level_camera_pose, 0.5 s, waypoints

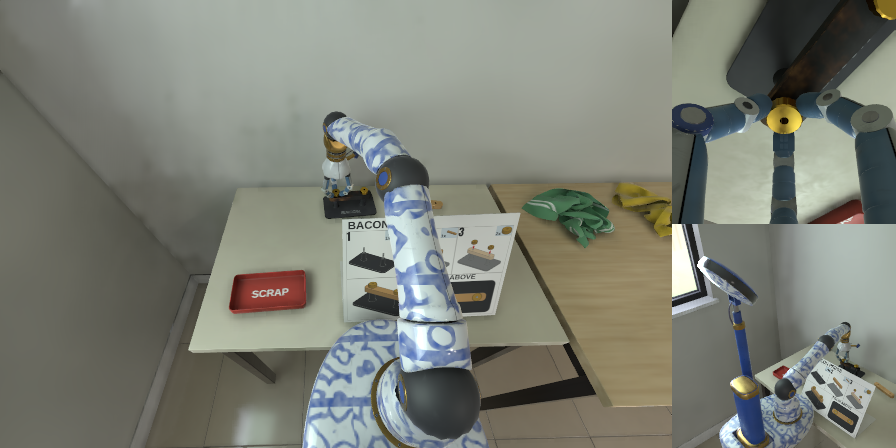R 0 652 657, -1 100 0, 21 0 -98, 22, tips 0 -19 146, 17 9 146, -17 9 146. Base. Head -1 52. Camera 1595, 0 79 62, 100 0 0
R500663414499600500521500402022t500500500i500500500m500500500 B500500500 E500500

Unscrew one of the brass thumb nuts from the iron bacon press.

R500663414499600500463500407028t500497500i503501500m498501500 E499500
